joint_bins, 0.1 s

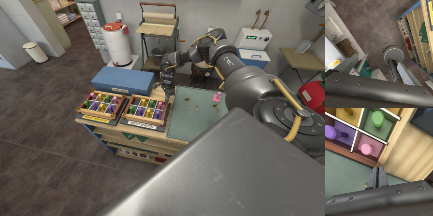R joints 87 40 -125 74 -54 7 -132, 559 -414 955, 0 0 -100, 98 -19 0, 4. L joints -15 134 20 108 -74 39 127, 414 481 1359, 0 0 -100, 0 -100 0, 110. Torso joints 919. Base. Head -36 53. Camera 110 -44 1606, 49 -36 -80, -59 -81 0

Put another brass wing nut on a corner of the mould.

128 128 128 127 128 128 128 1 128 128 128 128 128 128 128 255 128 128 128 128 128 128
